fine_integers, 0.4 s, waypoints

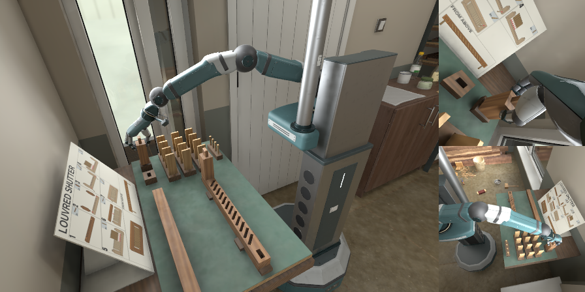R 271 744 140, 23 0 -97, -1 100 0, 32, tips 16 23 124, 21 70 125, 4 70 125. Base. Camera -645 757 649, 78 -32 -53, -41 -91 -5
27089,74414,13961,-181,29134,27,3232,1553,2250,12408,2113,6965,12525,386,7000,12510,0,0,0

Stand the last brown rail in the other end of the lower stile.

27129,74374,17177,-170,29126,19,1773,1723,4530,11740,2077,5381,12086,426,6108,12239,-9,0,-4
